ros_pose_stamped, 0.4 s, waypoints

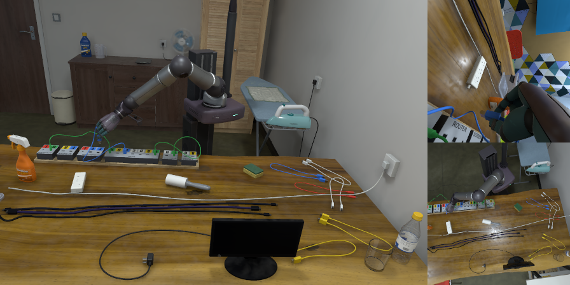R -10 -619 925, -43 -53 -73, 78 -63 0, 0, tips 17 37 124, 16 59 125, 7 45 62, -10 43 56, -22 42 50. Base. Camera 1530 -936 1647, -76 49 -43, 51 85 7
pose: {position: {x: -0.0099, y: -0.6191, z: 0.9246}, orientation: {x: 0.838, y: 0.401, z: -0.334, w: 0.158}}
gripper: {position: 0.0004}
thumb: {thumb_x: 0.0172, thumb_y: 0.0366, thumb_z: 0.1239}
index: {index_x: 0.0157, index_y: 0.0588, index_z: 0.1250}
middle: {middle_x: 0.0068, middle_y: 0.0453, middle_z: 0.0621}
ring: {ring_x: -0.0100, ring_y: 0.0432, ring_z: 0.0558}
little: {little_x: -0.0220, little_y: 0.0423, little_z: 0.0505}
base: {forward: 0.0000, left: 0.0000, turn_left: 0.000}

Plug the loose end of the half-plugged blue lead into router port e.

pose: {position: {x: -0.0897, y: -0.6520, z: 0.8699}, orientation: {x: 0.795, y: 0.464, z: -0.335, w: 0.199}}
thumb: {thumb_x: 0.0207, thumb_y: 0.0682, thumb_z: 0.1084}
index: {index_x: 0.0222, index_y: 0.0274, index_z: 0.1081}
middle: {middle_x: 0.0068, middle_y: 0.0446, middle_z: 0.0626}
ring: {ring_x: -0.0106, ring_y: 0.0421, ring_z: 0.0562}
little: {little_x: -0.0217, little_y: 0.0423, little_z: 0.0504}
base: {forward: 0.0007, left: 0.0006, turn_left: 0.000}
